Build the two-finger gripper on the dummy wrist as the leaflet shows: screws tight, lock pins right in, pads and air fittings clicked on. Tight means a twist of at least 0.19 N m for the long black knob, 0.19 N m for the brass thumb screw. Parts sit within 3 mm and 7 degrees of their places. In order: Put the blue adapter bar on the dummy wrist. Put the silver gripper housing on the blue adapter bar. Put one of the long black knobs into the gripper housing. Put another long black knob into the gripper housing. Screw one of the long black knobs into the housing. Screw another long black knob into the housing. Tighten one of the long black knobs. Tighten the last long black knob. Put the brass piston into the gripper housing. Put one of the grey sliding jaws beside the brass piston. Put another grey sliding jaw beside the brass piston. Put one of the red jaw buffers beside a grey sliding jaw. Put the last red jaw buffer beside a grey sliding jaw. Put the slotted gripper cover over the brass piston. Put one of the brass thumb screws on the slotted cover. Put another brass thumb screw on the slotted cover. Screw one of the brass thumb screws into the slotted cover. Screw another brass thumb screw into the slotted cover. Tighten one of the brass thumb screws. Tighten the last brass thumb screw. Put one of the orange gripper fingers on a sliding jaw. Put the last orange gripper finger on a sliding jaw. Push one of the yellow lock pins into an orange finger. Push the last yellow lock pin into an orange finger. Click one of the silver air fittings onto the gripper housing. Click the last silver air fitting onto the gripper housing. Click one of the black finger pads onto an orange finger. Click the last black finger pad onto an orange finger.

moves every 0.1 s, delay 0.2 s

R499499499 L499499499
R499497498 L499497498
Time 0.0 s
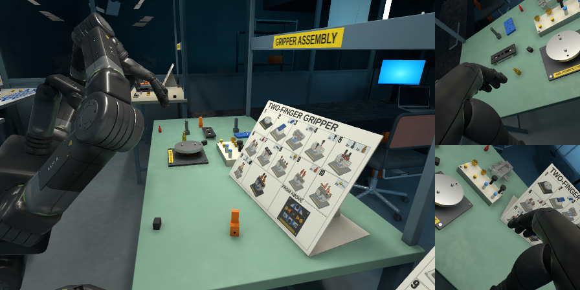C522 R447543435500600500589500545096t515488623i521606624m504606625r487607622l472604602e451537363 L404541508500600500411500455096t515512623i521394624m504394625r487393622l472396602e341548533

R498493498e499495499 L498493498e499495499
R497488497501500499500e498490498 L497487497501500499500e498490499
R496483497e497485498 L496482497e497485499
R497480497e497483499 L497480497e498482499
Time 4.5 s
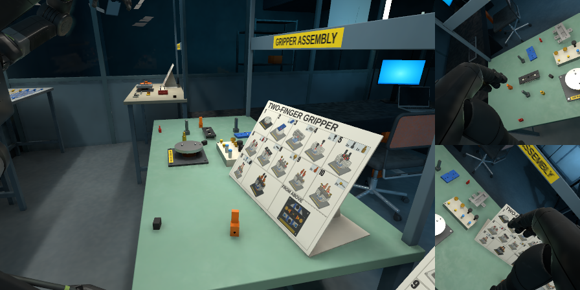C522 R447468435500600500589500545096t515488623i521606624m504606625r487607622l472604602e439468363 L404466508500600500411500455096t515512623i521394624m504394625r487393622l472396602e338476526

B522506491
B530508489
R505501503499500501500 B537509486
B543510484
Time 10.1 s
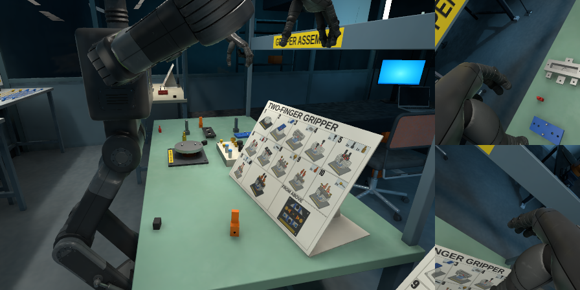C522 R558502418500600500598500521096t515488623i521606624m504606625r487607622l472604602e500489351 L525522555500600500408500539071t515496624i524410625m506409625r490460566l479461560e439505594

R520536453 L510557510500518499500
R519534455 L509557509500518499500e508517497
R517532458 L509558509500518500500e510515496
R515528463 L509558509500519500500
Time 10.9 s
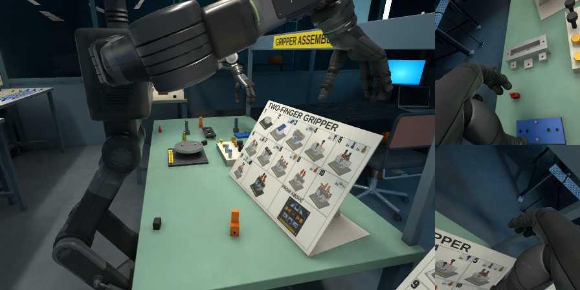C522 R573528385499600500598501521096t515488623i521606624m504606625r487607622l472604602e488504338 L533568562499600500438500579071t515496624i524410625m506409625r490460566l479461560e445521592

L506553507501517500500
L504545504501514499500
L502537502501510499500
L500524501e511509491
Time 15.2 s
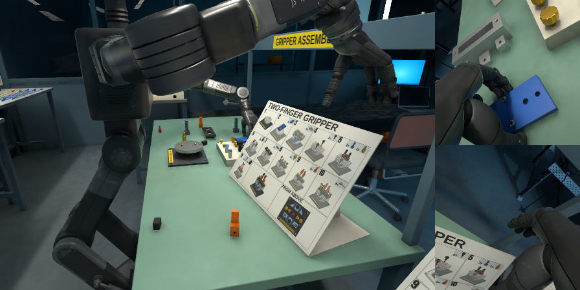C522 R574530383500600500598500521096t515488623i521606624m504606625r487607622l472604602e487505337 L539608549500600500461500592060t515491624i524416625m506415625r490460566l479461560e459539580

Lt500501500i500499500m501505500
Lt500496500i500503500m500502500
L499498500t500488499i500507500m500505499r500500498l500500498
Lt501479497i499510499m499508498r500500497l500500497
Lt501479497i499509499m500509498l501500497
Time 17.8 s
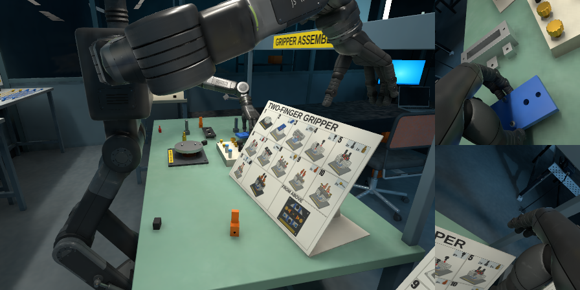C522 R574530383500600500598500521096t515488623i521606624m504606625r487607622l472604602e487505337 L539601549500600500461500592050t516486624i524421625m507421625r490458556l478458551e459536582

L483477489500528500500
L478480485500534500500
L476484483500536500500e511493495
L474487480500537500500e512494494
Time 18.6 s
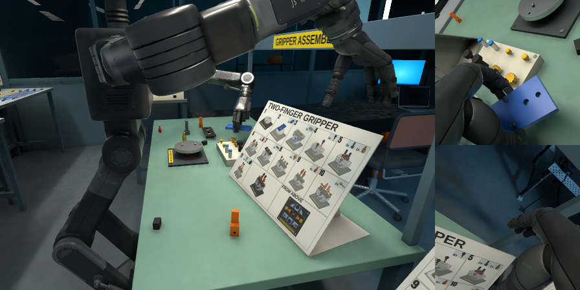C522 R574530383500600500598500521096t515488623i521606624m504606625r487607622l472604602e487505337 L525589538501600500537499593050t516486624i524421625m507421625r490458556l478458551e464531580

L472497481500537500500e511499492
L472497481500536501500
L471496480500536501500
L472497480500536501500
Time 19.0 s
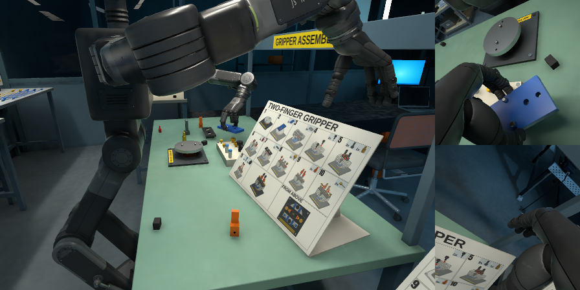C522 R574530383500600500598500521096t515488623i521606624m504606625r487607622l472604602e487505337 L514588530501600500577499564050t516486624i524421625m507421625r490458556l478458551e468531577

L472497481500536500500e514491490
L473497481499536500500e516483490
L472497481499536500500e519475488
L472497481500535501500e520477485
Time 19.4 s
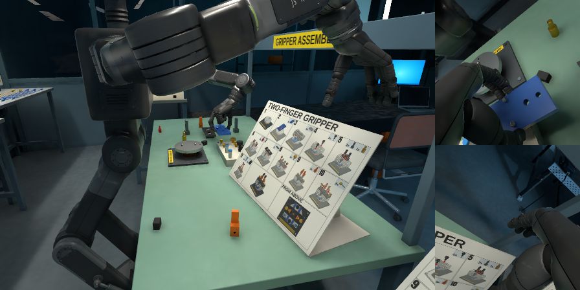C522 R574530383500600500598500521096t515488623i521606624m504606625r487607622l472604602e487505337 L504587522501600500598499519050t516486624i524421625m507421625r490458556l478458551e472530573

L472497481500536501500e522475481
L472497481500536500500e521479479
L472498481500536500500e521478477
L471498481500536500500e521484472
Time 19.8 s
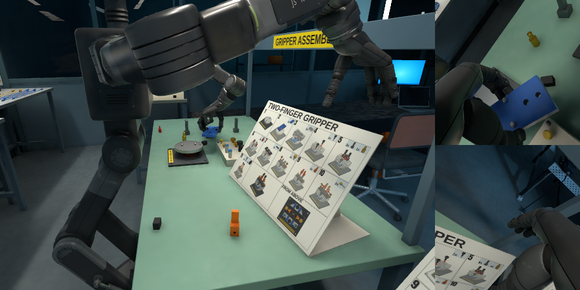C522 R574530383500600500598500521096t515488623i521606624m504606625r487607622l472604602e487505337 L492587513500600500594499465050t516486624i524421625m507421625r490458556l478458551e482519566

L472499481500536501500e522482468
L472500481500536501500e521487466
L473501481500535500500e519495464
L473503482500534500500e517503463
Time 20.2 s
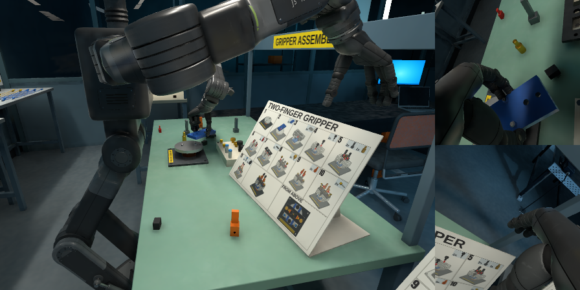C522 R574530383500600500598500521096t515488623i521606624m504606625r487607622l472604602e487505337 L483587506500600500570500429050t516486624i524421625m507421625r490458556l478458551e488514558

L475505484500532501500e515505463
L480510488500525501500
L486511490499517500500
L491509495499508500500
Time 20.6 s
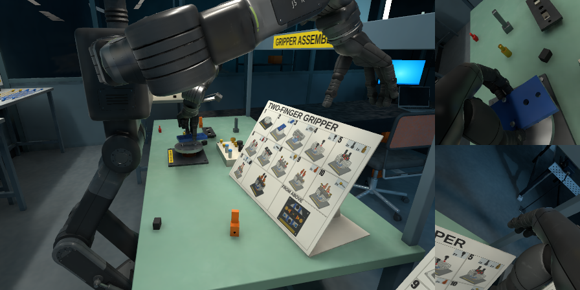C522 R574530383500600500598500521096t515488623i521606624m504606625r487607622l472604602e487505337 L473589498499600500528500404050t516486624i524421625m507421625r490458556l478458551e496514541

hold
L499499501500500500500
hold
hold
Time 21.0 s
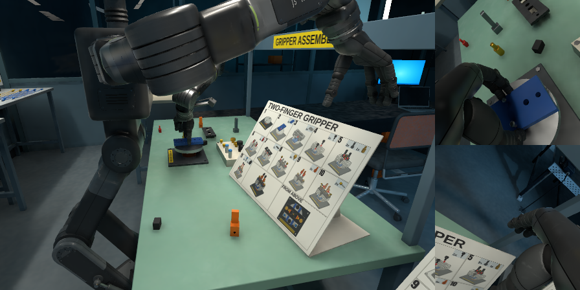C522 R574530383500600500598500521096t515488623i521606624m504606625r487607622l472604602e487505337 L470592497499600499521500402050t516486624i524421625m507421625r490458556l478458551e497516538

hold
L499500501t501479497i500511499m498511498r500499500
L499502502499501499500
L499503502
L499503501
L499503500
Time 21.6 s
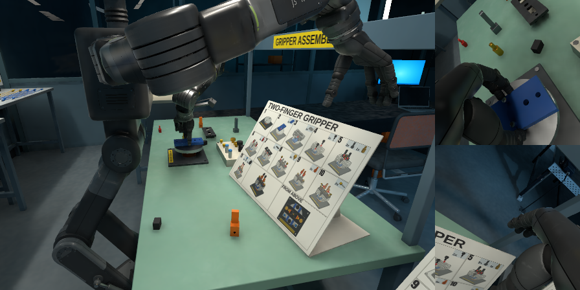C522 R574530383500600500598500521096t515488623i521606624m504606625r487607622l472604602e487505337 L471593497500600499520499402051t516487624i524421625m505421625r490457556l478458551e497517538

L499504500
L499504501
L499503501
hold
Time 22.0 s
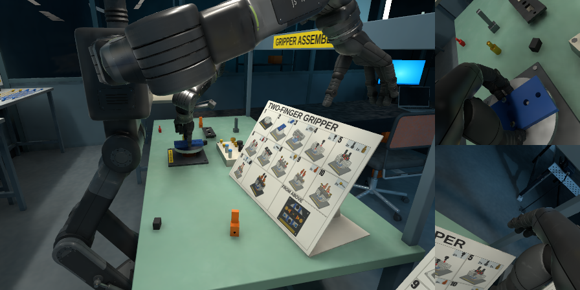C522 R574530383500600500598500521096t515488623i521606624m504606625r487607622l472604602e487505337 L471594497500600499520499402051t516486624i524421625m505421626r490457556l478458551e497518538

hold
L499500501t500484498i500508499m500508498
Lt500494500i500503500m500503500
Lt500501500i500499500m500499500
Lt500501500i500498500
Lt500501500i500498500m500498500
Lt500502500i500498500m500498500
Lt500505500i500495500m500494500r500501501l500501501
Lt500506500i500494500m500491500r500501502l500500503
Lt500504500m501491500r500502506l500501504
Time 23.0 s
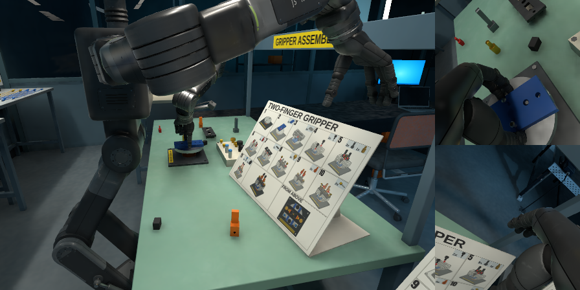C522 R574530383500600500598500521096t515488623i521606624m504606625r487607622l472604602e487505337 L471595497500600499520499402056t515490625i524418626m505418626r490457556l478458551e497518538

Lr500501504l501502506
L500498501r500501507
L503490501500499500500l501500502
L507482501500496500500m501501500r500501503l500500502
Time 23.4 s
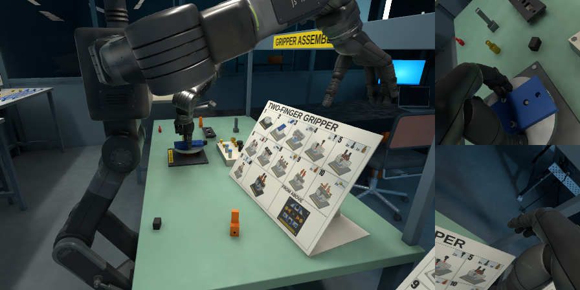C522 R574530383500600500598500521096t515488623i521606624m504606625r487607622l472604602e487505337 L471595497500600499520499402068t515494625i524413626m506410625r490459561l478460555e497518538

L515479502500486500500m500503500r500500502
L522482504500475500500
L529486504500468500500l501500501
L532489505500465500500
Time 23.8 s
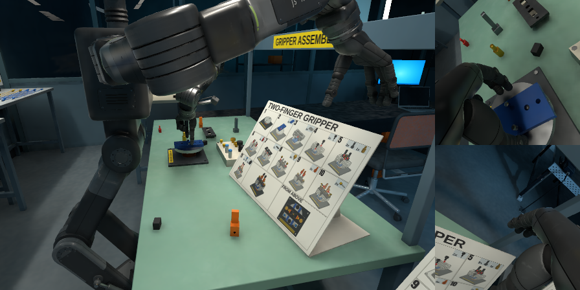C522 R574530383500600500598500521096t515488623i521606624m504606625r487607622l472604602e487505337 L474590497500600499527499404068t515495625i524413626m507410626r490460565l478461559e496514540

L534492504500465500500
L535494505500464500500
L534496504500465499500e494500513
L535497505500464499500e495500510
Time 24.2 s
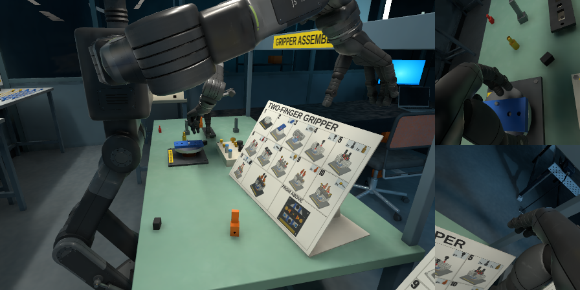C522 R574530383500600500598500521096t515488623i521606624m504606625r487607622l472604602e487505337 L486585499500600499567500426067t515495625i524413626m506412626r490459566l479461560e493512549

L535498505500465499500e496500508
L535499505500464500500e497502506
L535499505500465500500
L535498505500464499500
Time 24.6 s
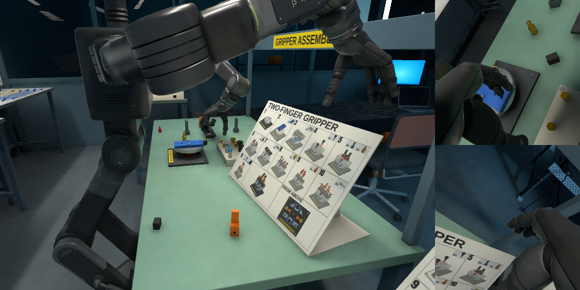C522 R574530383500600500598500521096t515488623i521606624m504606625r487607622l472604602e487504337 L500584501500600500594500466067t515495625i524413626m506412626r490459566l479461560e491512553

L534498505500465499500
L534499505500465499500
L535499504500465499500e499503501
L535499505500465499500e499502501
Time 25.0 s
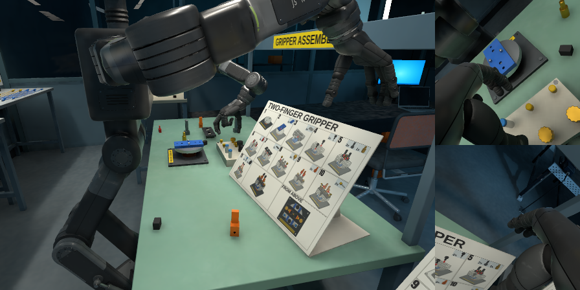C522 R574530383500600500598500521096t515488623i521606624m504606625r487607622l472604602e487505337 L515584503500600500599500514067t515495625i524413626m506412626r490459566l479461560e490515555

L535498505500464499500e499501501
L535499505499464500500e499504501
L535500504500464500500
L534502504500465500500
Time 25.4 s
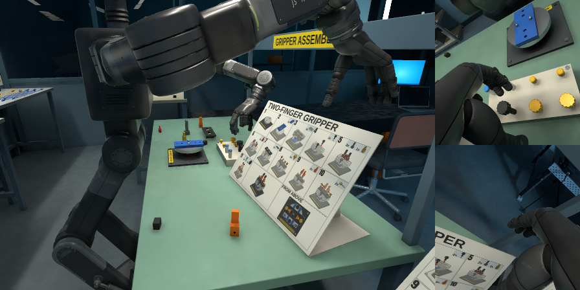C522 R574530383500600500598500521096t515488623i521606624m504606625r487607622l472604602e487504337 L531583505500600501577500564067t515495625i524413626m506412626r490459566l479461560e489516556

L534502504500465499500
L534504505500465499500
L533508505500465499500e499503500
L532511504500465499500
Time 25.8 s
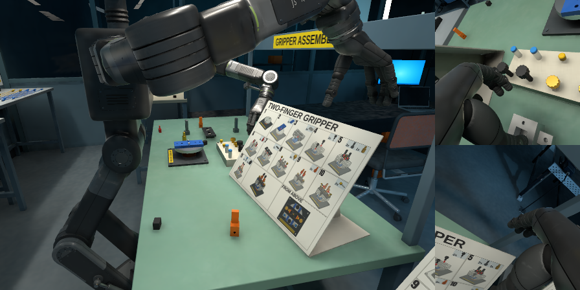C522 R574530383500600500598500521096t515488623i521606624m504606625r487607622l472604602e487505337 L543584506499600500544500590067t515495625i524413626m506412626r490459566l479461560e489518556

L527515503500466499500
L522520503500469499500
L514522502500476499500
L507522502500484499500
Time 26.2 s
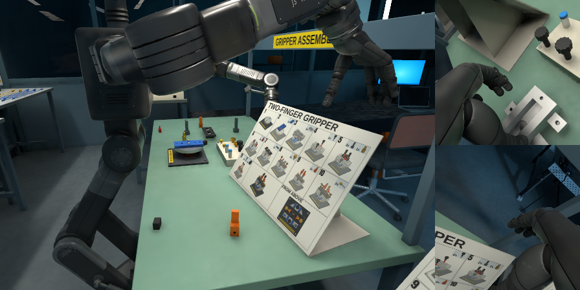C522 R574530383500600500598500521096t515488623i521606624m504606625r487607622l472604602e487505337 L556589508499600500498500600067t515495625i524413626m506412626r490459566l479461560e489520555

L502514500500492499500
hold
L499499500
hold
